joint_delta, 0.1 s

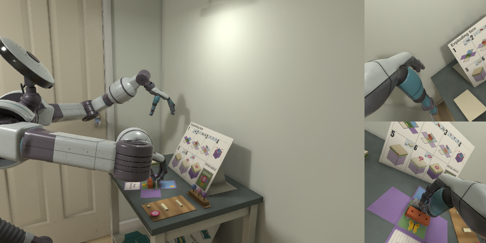R joints 118 36 -97 122 41 -89 99, 685 -31 843, 6 0 -100, 98 -17 6, 0, tips 21 48 153, 34 67 154, 9 66 154. L joints 107 54 -46 95 62 -90 30, 834 370 1098, 0 0 -100, -100 0 0, 119, tips 22 14 152, 30 -130 154, 6 -130 154. Torso joints 347. Base. Camera 351 -1244 1400, 35 91 -21, 93 -36 2

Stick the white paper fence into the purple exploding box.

R506499494500503503504500t500499500i500501500m500501500 L499500500500500500500500 B500500500
